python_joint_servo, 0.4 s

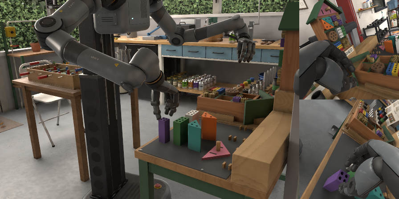R joints -18 61 -3 91 -79 66 91, 378 -367 107, 0 1 -100, 33 94 1, 36, tips 17 20 124, 26 73 125, 6 73 125, -13 40 67. L joints 18 33 0 89 93 -79 -44, 570 204 211, -7 -53 -85, -52 74 -42, 10, tips 17 -34 123, 25 -60 124, 6 -60 125, -14 -60 121. Torso joints 785. Base. Camera 702 -1224 441, -38 88 -29, 92 39 -3
right.servo_j([-0.313, 1.070, -0.044, 1.591, -1.374, 1.144, 1.591])
right.gripper.move(0.036)
right.move_thumb(0.017, 0.020, 0.124)
right.move_index(0.026, 0.073, 0.125)
right.move_middle(0.006, 0.073, 0.125)
right.move_ring(-0.013, 0.040, 0.067)
left.servo_j([0.316, 0.569, 0.001, 1.551, 1.617, -1.372, -0.774])
left.gripper.move(0.010)
left.move_thumb(0.017, -0.034, 0.123)
left.move_index(0.025, -0.060, 0.124)
left.move_middle(0.006, -0.060, 0.125)
left.move_ring(-0.014, -0.060, 0.121)
torso.move(0.785)
base.move(0.000, 0.000, 0.000)

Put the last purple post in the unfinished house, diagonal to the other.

right.servo_j([-0.282, 1.036, -0.093, 1.535, -1.390, 1.129, 1.547])
right.move_index(0.025, 0.073, 0.125)
right.move_ring(-0.013, 0.040, 0.066)
left.move_thumb(0.016, -0.034, 0.124)
left.move_index(0.024, -0.060, 0.125)
